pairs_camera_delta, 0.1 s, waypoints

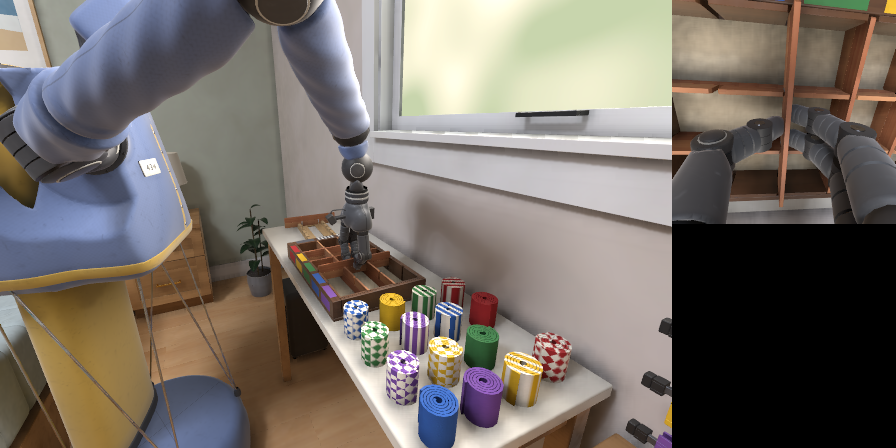R 55 104 883, 1 92 39, -39 -36 85, 0, tips 0 -9 174, 15 12 177, -15 12 177. Base. Camera 434, -3 -95 -31

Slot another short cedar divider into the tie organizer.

position x=+0 y=+15 z=+5 rotation rx=-0.4 ry=-0.4 rz=+1.1 thumb thumb_x=+0 thumb_y=+13 thumb_z=-6 index index_x=+0 index_y=-18 index_z=-9 middle middle_x=+0 middle_y=-18 middle_z=-9 | base forward=+0 left=+0 turn_left=+0.0
